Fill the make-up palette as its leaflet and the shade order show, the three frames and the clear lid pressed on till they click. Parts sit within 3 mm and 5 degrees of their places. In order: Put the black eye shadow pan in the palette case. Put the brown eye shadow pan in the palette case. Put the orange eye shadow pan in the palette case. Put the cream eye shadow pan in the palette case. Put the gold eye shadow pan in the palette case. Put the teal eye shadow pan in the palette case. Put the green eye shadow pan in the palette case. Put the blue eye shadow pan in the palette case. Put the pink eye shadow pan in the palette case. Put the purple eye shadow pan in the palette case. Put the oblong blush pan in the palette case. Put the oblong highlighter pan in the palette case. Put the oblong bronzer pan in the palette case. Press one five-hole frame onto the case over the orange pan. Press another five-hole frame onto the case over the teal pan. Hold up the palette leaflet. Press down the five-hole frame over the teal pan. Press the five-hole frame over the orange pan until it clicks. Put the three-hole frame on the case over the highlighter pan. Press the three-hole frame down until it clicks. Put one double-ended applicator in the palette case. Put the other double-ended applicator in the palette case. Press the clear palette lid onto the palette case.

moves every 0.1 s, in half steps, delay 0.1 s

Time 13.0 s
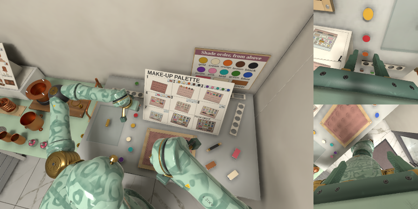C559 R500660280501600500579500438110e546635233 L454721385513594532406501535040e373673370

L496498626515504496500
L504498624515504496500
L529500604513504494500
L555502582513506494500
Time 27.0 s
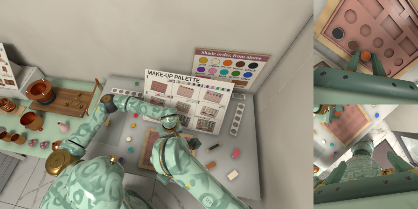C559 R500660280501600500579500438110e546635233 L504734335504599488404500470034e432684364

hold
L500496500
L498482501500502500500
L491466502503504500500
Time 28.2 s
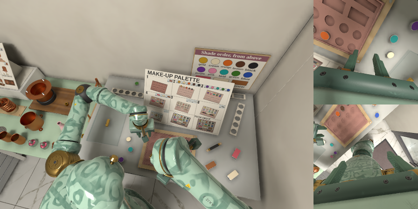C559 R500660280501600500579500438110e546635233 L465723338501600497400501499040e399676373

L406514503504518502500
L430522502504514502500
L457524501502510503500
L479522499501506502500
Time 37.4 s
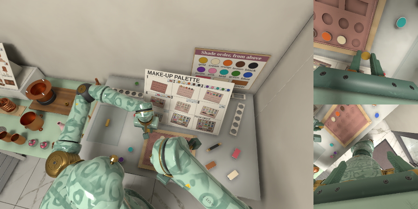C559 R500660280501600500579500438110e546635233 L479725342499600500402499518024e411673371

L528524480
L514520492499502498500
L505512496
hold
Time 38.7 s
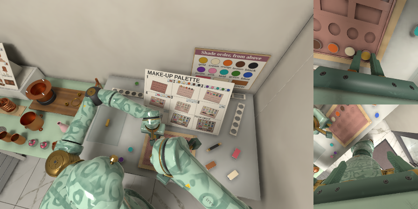C559 R500660280501600500579500438110e546635233 L483733340500600500402500520024e416678370

L499502498500500500510
L499500498500500500505
hold
hold
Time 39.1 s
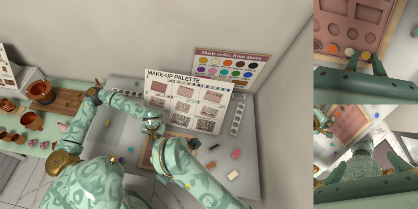C559 R500660280501600500579500438110e546635233 L483733340500600500402500520029e416678370

R497502500500500500460 L500496500
R489512509500502500460 L500482500
R478526520500502500460 L495466504503498500500
R461548534500504500470 L475454523504494499500
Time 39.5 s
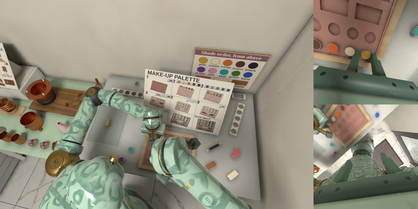C559 R498662282501600500578500437056e546636237 L483731340500600500402500520029e416675370

R446566548500508500500 L452448543504492499511e443472509
R436578558500508500500 L434462562506490498500e420482512
R435582559500508500500 L423482574507488499500e409494511
R433584561501510502500 L417494579508488501500
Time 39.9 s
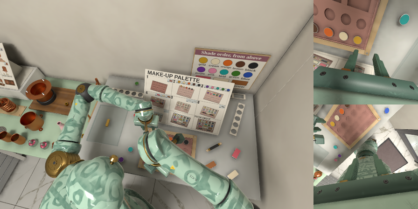C559 R489674291501600500575499434040e544641251 L474722349501600504401501514040e405672372

R433582561501510502500 L418498580508488501500
R433584561501510502500 L421498583507488499500
R435584559501508502500 L427500588507488499500
R433586561501508502500 L443500599508488501500
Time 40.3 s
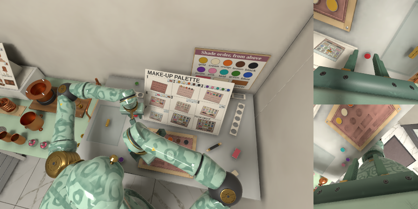C559 R474693304501600500570499429040e536649270 L456721367501600509400501505040e383672372

R433582561503510500500e445554569 L465500607507488502500e478500495
R438584560503510500500 L487498612507488502500
R442582556501508502500 L504498614508490501500
R451576544501506502500 L516498617511488501500
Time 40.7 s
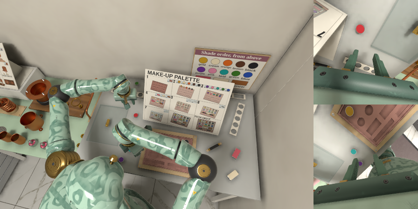C559 R460712317501600499565499424040e524661285 L448721390500599513400500496040e376672371

R465564533503506500500 L520500615511488501500
R481548521 L520504612510488500500
R492532509 L519510605508490501500
R498516501501502502500 L514518586508492501500
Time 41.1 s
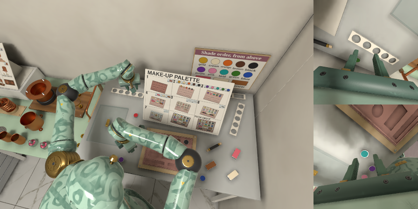C559 R451726324500600499562499422040e516669292 L451722415498598519401500487040e387672372

L510526564508492501500
R500498500 L505526539
L503522520506498501500
L502512506
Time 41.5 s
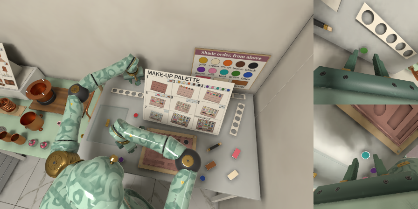C559 R451728325499600500562500421040e516671292 L454727429496597522402500482040e398676373

hold
hold
hold
hold
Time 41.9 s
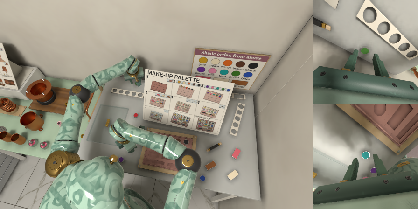C559 R451728325499600500562500421040e516671292 L454729430495597524402500482040e398676373

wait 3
R499510498
R498520497
R498530497
R499534498
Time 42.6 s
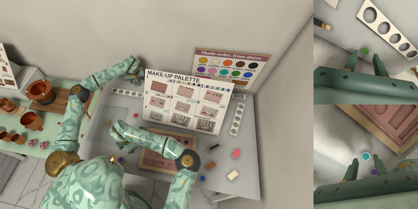C559 R451731325499600500562500421040e516672292 L454729430495597524402500482040e398676373

R499530498502500499500
R499518498
R499508498
R499502498500500500477
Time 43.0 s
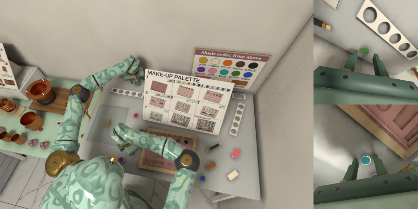C559 R451737325500600500562500421040e516675293 L454729430495597524402500482040e398676373

hold
hold
R500498500
R500496500
R500482500
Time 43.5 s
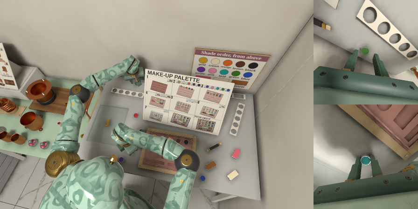C559 R451737325500600500562500421024e516676293 L454729430495597524402500482040e398676373

R504466499500498500490
R524448499500496500500e518472488
R550438499500492500500e540468476
R580452498499490498500
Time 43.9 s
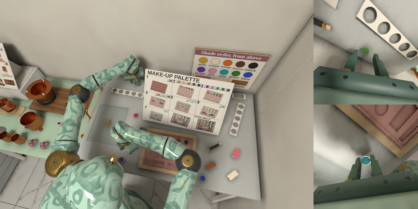C559 R454728325500600501564501423024e520670290 L454729430495597524402500482040e398676373

R601474499499488498500
R612490500500488500500
R614498502500488500500
R610502500499490498500
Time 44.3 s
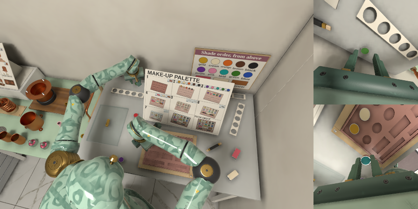C559 R473723325500600501569501428024e532667282 L454729430495597524402500482040e398676373

R602508500499490498500
R584516500499490498500
R563522499500492500500
R537524499
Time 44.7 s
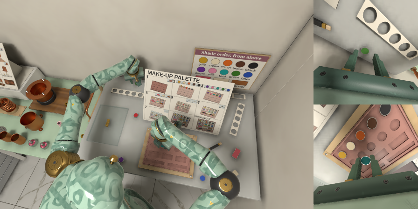C559 R497726325500600500575500434024e546668270 L454729430495597524402500482040e398676373

R517522499
R504512499500498497500
R500502500
hold
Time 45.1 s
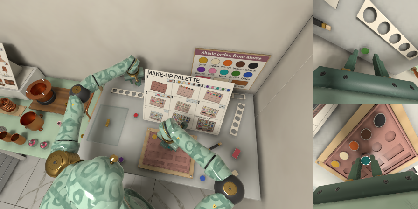C559 R501730325500600500576500435024e547669270 L454729430495597524402500482040e398676373

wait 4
R499498498
hold
hold
R499504498
R498512497 L500500500
R498516497 L499514506
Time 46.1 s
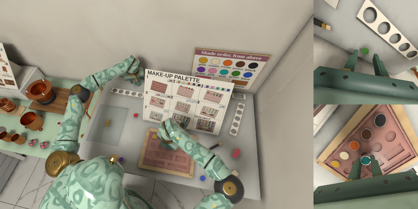C559 R501730325501600500577500436024e547669270 L454729430495597524402500482040e398676373

R499516498 L500530513
R500514500 L500534513
R500510500 L499528508
R499506498 L500514503
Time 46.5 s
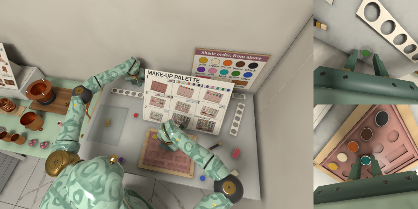C559 R500734325500600500577500436024e547672270 L454735432495597524402500482040e400680373

R499502498500500500510 L500502500500500500476
R499500498500500500505 L499498498
hold
hold
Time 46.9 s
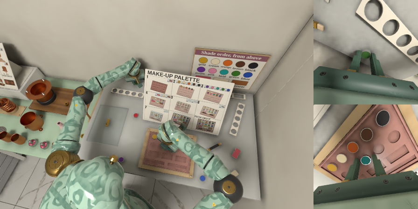C559 R500734325500600500577500436029e547672270 L454736432495597523402500482024e400680373

R502496499 L500496500
R502484499 L499482498
R503468495 L496462495
R521450478 L488436484500498500500
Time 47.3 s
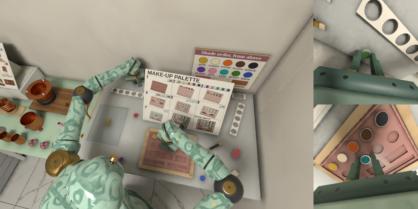C559 R501732325500600500577500436029e547671270 L454733432495597524402500482024e400679373

R543442461500500500511 L479424471
R565456443e544482427 L473446437500498500500
R579476432 L472480407
R588488428 L484498387497496500500
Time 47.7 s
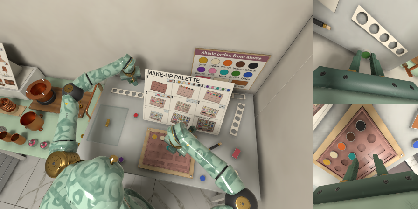C559 R512722316500600501577500436040e553665260 L449721423495597525402500480024e391672373

R588492425498500501500 L501500379
R587494423 L510500377
R587494426 L511498379498498501500
R584496428 L514500379498496501500
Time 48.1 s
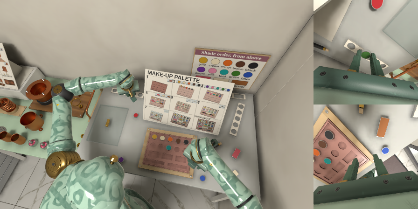C559 R531721300499600501577501436040e562666237 L450721398495597524402501479024e380671371

R579496432 L519500383
R569496442 L530500384496498501500
R555496454 L545500390497496500500
R536498469 L563500399e583500505
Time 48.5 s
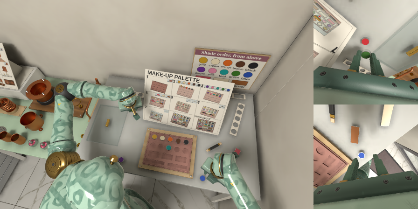C559 R547720287500600500577501436040e564667218 L455721373494597524403500476024e384669371

R522500480 L576500409498498501500e604500499
R513500490 L585500417e611500491
L590500423499498498500
L593500424
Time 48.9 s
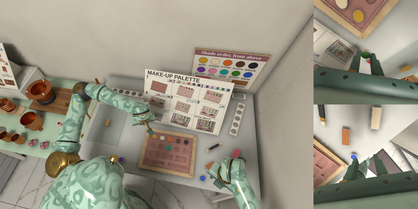C559 R551720283500600500577500436040e564668212 L472721354493597523403499475024e405669371

L594500423499498498500
L596498424499498498500
L594500425499498498500
R499498498 L590504426500498497500e595510440
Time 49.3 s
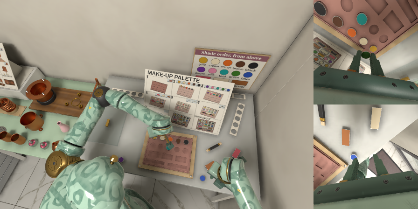C559 R551720283500600499577500436040e564668212 L492721337492597523404499473024e429668363

L586508432500498497500e585514437
L570520447e567520447
L551530462
L529532479499500498500
